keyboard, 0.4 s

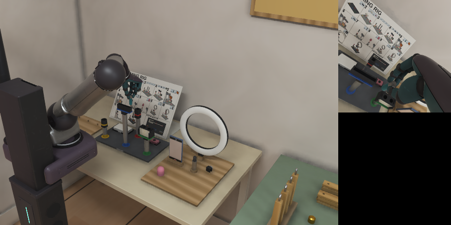R -167 716 1499, 0 100 4, 54 -3 84, 6, tips 15 35 124, 24 56 126, 6 56 125, -10 43 56, -22 42 51. Base. Camera 1781, 1 47 88, 100 -2 0

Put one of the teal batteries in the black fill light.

> d59 f46 s23 e1 x6
